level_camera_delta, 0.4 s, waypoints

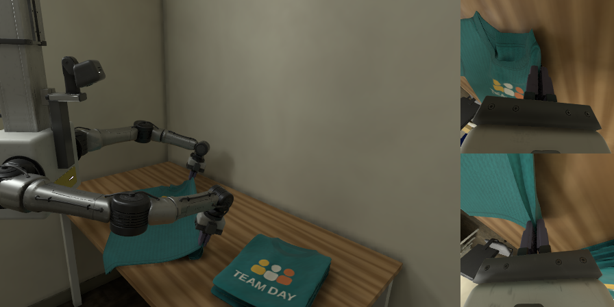R -82 626 973, -34 94 -6, 92 34 17, 5. L -193 625 1581, -33 94 -6, 93 34 17, 4. Base. Camera 690, 1 29 96, 100 -3 0

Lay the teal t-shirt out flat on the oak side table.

R533524506499500500497 L533525506500500500496 B500500500
